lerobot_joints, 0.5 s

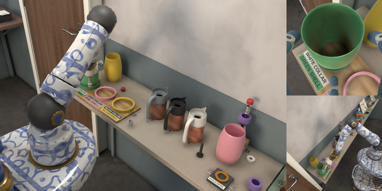R joints -1 48 37 113 11 -19 78, 549 355 108, 49 56 -67, 41 -83 -38, 125, tips 0 -71 146, 60 35 146, -61 35 147. Torso joints 498. Base. Camera -305 -615 853, 67 48 -57, 61 -79 5
{"j1.pos": -1.0, "j2.pos": 48.1, "j3.pos": 36.7, "j4.pos": 112.7, "j5.pos": 10.8, "j6.pos": -18.7, "j7.pos": 77.8, "grip.pos": 88, "thumb_x.pos": 0.0, "thumb_y.pos": -71.0, "thumb_z.pos": 146.4, "index_x.pos": 60.5, "index_y.pos": 35.1, "index_z.pos": 146.3, "middle_x.pos": -61.2, "middle_y.pos": 35.1, "middle_z.pos": 146.8, "t1.pos": 497.7, "forward.pos": 0.0, "left.pos": 0.0, "turn_left.pos": 0.0}

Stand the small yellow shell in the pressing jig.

{"j1.pos": -1.7, "j2.pos": 44.7, "j3.pos": 31.6, "j4.pos": 102.2, "j5.pos": 16.0, "j6.pos": -7.6, "j7.pos": 77.6, "grip.pos": 88, "thumb_x.pos": 0.0, "thumb_y.pos": -71.4, "thumb_z.pos": 146.4, "index_x.pos": 61.1, "index_y.pos": 35.3, "index_z.pos": 146.2, "middle_x.pos": -61.9, "middle_y.pos": 35.3, "middle_z.pos": 146.7, "t1.pos": 497.6, "forward.pos": 0.0, "left.pos": 0.0, "turn_left.pos": 0.0}
